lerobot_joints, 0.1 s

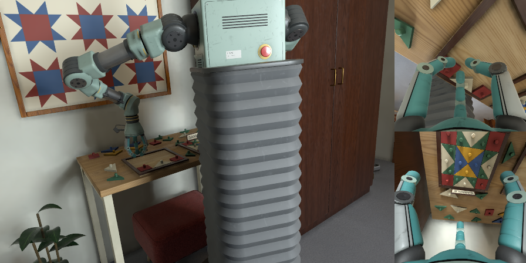R joints 55 -3 -48 78 153 157 77, 521 26 234, 0 0 -100, 0 100 0, 142, tips 0 -82 147, 71 41 147, -71 41 147. L joints 30 75 -71 114 -142 72 31, 300 415 74, 0 0 -100, 99 11 0, 22, tips 0 19 146, 16 -9 147, -17 -9 147. Torso joints 498. Base. Camera -905 319 462, 95 -15 -26, -18 -98 -9
{"right_j1.pos": 55.1, "right_j2.pos": -2.9, "right_j3.pos": -47.6, "right_j4.pos": 77.5, "right_j5.pos": 153.1, "right_j6.pos": 156.6, "right_j7.pos": 76.8, "right_grip.pos": 100, "right_thumb_x.pos": 0.0, "right_thumb_y.pos": -81.8, "right_thumb_z.pos": 146.7, "right_index_x.pos": 70.7, "right_index_y.pos": 40.8, "right_index_z.pos": 146.7, "right_middle_x.pos": -70.7, "right_middle_y.pos": 40.8, "right_middle_z.pos": 146.7, "left_j1.pos": 30.3, "left_j2.pos": 74.6, "left_j3.pos": -71.3, "left_j4.pos": 113.5, "left_j5.pos": -141.5, "left_j6.pos": 71.9, "left_j7.pos": 30.9, "left_grip.pos": 15, "left_thumb_x.pos": 0.0, "left_thumb_y.pos": 18.8, "left_thumb_z.pos": 146.2, "left_index_x.pos": 16.2, "left_index_y.pos": -9.3, "left_index_z.pos": 146.7, "left_middle_x.pos": -16.5, "left_middle_y.pos": -9.3, "left_middle_z.pos": 146.8, "t1.pos": 497.9, "forward.pos": 0.0, "left.pos": 0.0, "turn_left.pos": 0.0}

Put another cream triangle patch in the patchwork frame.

{"right_j1.pos": 55.1, "right_j2.pos": -2.9, "right_j3.pos": -47.5, "right_j4.pos": 77.6, "right_j5.pos": 153.1, "right_j6.pos": 156.6, "right_j7.pos": 76.8, "right_grip.pos": 100, "right_thumb_x.pos": 0.0, "right_thumb_y.pos": -81.8, "right_thumb_z.pos": 146.7, "right_index_x.pos": 70.7, "right_index_y.pos": 40.8, "right_index_z.pos": 146.8, "right_middle_x.pos": -70.7, "right_middle_y.pos": 40.8, "right_middle_z.pos": 146.8, "left_j1.pos": 31.2, "left_j2.pos": 77.2, "left_j3.pos": -70.0, "left_j4.pos": 101.1, "left_j5.pos": -129.2, "left_j6.pos": 65.7, "left_j7.pos": 14.5, "left_grip.pos": 15, "left_thumb_x.pos": 0.0, "left_thumb_y.pos": 18.9, "left_thumb_z.pos": 146.2, "left_index_x.pos": 16.3, "left_index_y.pos": -9.5, "left_index_z.pos": 146.6, "left_middle_x.pos": -16.7, "left_middle_y.pos": -9.2, "left_middle_z.pos": 146.8, "t1.pos": 497.8, "forward.pos": 0.0, "left.pos": 0.0, "turn_left.pos": 0.0}
